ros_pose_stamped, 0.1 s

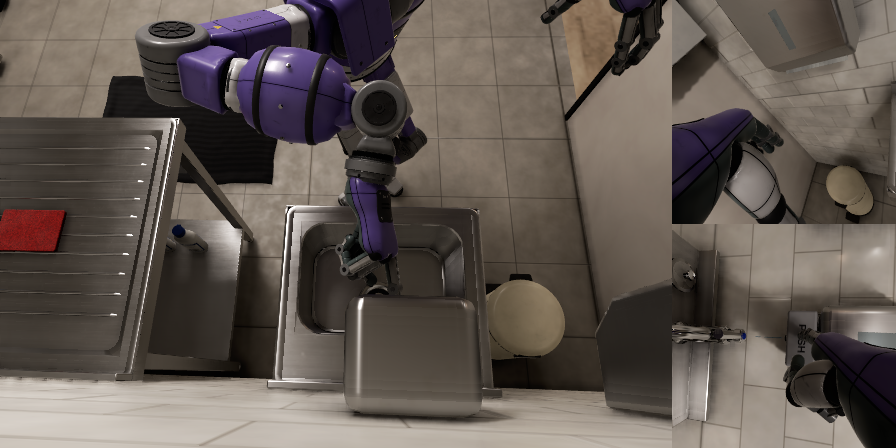R 400 -504 1221, -8 -80 -59, 98 -16 9, 0, tips 26 84 87, 28 145 96, 5 40 64, -10 37 59. L 415 -55 1324, 0 0 -100, -100 0 0, 96, tips 15 12 123, 21 -106 124, 4 -106 125, -13 -107 122. Camera 513 -574 1800, -27 19 -94, 68 73 -5
right_pose: {position: {x: 0.4000, y: -0.5040, z: 1.2214}, orientation: {x: 0.693, y: 0.561, z: -0.316, w: 0.323}}
right_gripper: {position: 0.0000}
right_thumb: {thumb_x: 0.0261, thumb_y: 0.0837, thumb_z: 0.0872}
right_index: {index_x: 0.0280, index_y: 0.1445, index_z: 0.0955}
right_middle: {middle_x: 0.0055, middle_y: 0.0404, middle_z: 0.0636}
right_ring: {ring_x: -0.0102, ring_y: 0.0372, ring_z: 0.0589}
left_pose: {position: {x: 0.4152, y: -0.0551, z: 1.3242}, orientation: {x: -0.707, y: 0.707, z: -0.001, w: 0.000}}
left_gripper: {position: 0.0960}
left_thumb: {thumb_x: 0.0150, thumb_y: 0.0120, thumb_z: 0.1231}
left_index: {index_x: 0.0211, index_y: -0.1057, index_z: 0.1242}
left_middle: {middle_x: 0.0040, middle_y: -0.1062, middle_z: 0.1253}
left_ring: {ring_x: -0.0125, ring_y: -0.1069, ring_z: 0.1215}

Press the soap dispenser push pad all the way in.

right_pose: {position: {x: 0.4089, y: -0.5141, z: 1.2202}, orientation: {x: 0.695, y: 0.559, z: -0.316, w: 0.322}}
right_thumb: {thumb_x: 0.0268, thumb_y: 0.0840, thumb_z: 0.0871}
right_index: {index_x: 0.0254, index_y: 0.1446, index_z: 0.0948}
right_middle: {middle_x: 0.0055, middle_y: 0.0400, middle_z: 0.0639}
right_ring: {ring_x: -0.0098, ring_y: 0.0368, ring_z: 0.0592}
left_pose: {position: {x: 0.4166, y: -0.0560, z: 1.3235}, orientation: {x: -0.707, y: 0.707, z: 0.000, w: 0.000}}
